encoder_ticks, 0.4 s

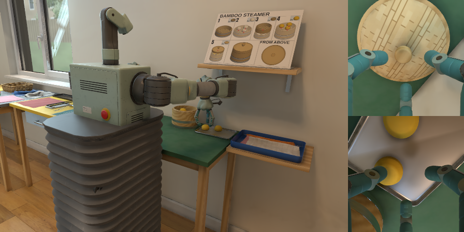R joints 88 25 -93 77 -130 105 10, 599 -164 55, 6 -8 -99, -98 -17 -5, 56, tips 0 -36 147, 31 18 147, -31 18 147. L joints 92 35 -96 38 -119 107 28, 641 421 94, 0 0 -100, 51 86 0, 54, tips 0 35 147, 30 -17 146, -30 -18 147. Torso joints 284. Base. Camera -643 -717 484, 81 51 -28, 54 -84 3
3049,2333,987,2921,571,3243,2157,56,0,-36,147,31,18,147,-31,18,147,3098,2449,956,2479,694,3262,2364,54,0,35,147,30,-17,146,-30,-18,147,284,0,0,2048

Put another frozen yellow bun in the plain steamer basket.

3057,2301,970,2854,606,3188,1946,56,0,-36,147,31,18,147,-31,18,147,3098,2449,956,2479,694,3262,2364,55,0,36,147,30,-18,146,-31,-18,146,284,0,0,2048
